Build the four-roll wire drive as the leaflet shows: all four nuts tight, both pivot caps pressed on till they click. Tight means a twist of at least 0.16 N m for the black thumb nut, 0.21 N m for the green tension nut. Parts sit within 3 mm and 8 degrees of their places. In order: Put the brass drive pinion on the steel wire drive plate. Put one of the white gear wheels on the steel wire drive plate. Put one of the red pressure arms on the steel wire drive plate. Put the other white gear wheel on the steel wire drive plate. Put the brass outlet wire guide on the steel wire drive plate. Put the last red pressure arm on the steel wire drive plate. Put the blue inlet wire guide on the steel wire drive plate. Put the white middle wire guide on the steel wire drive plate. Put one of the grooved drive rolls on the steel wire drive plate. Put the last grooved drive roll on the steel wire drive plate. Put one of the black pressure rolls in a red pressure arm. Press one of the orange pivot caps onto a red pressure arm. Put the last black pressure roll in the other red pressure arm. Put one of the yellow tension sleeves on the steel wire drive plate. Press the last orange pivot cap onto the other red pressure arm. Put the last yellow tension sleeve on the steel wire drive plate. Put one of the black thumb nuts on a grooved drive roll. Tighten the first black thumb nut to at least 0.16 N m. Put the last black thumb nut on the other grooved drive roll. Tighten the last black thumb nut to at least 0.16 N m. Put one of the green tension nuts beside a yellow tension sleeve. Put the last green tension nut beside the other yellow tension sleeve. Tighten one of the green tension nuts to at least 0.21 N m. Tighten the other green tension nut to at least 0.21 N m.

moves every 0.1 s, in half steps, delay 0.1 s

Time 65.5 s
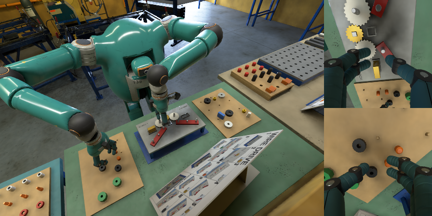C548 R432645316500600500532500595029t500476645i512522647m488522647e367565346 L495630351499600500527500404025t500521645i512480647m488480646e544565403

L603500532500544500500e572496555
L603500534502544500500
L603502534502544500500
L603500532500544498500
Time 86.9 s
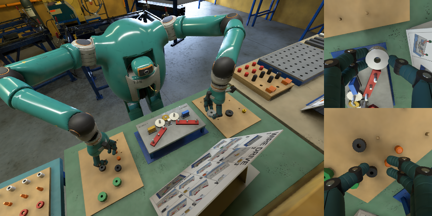C548 R432645316500600500532500595029t500476645i512522647m488522647e367565346 L548632360500600499524499403031t500525645i512476646m488477646e572565429

L394498494502516502500
L394498494500516500500
L392498494500516500500
L394498494500514502500
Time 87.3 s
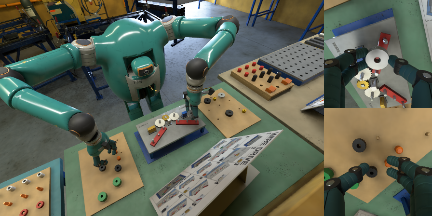C548 R432645316500600500532500595029t500476645i512522647m488522647e367565346 L522631359500600500511500401031t500525645i512476646m488477646e564565419

L394500494500514502500
L396500494500516500500
L402500494500514500500
L426508497500510502500
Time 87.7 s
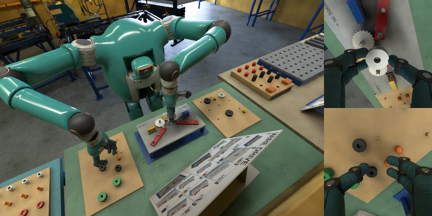C548 R432645316500600500532500595029t500476645i512522647m488522647e367565346 L499630358500600501499501400031t500525645i512476646m488477646e552565408

L456514500500506502500
L482510499
hold
L500500500
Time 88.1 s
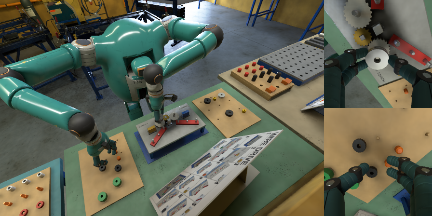C548 R432645316500600500532500595029t500476645i512522647m488522647e367565346 L488632357499600501494501400031t500525645i512476646m488477646e545566403

hold
hold
L500506498
L500514498498502500500
L500522498
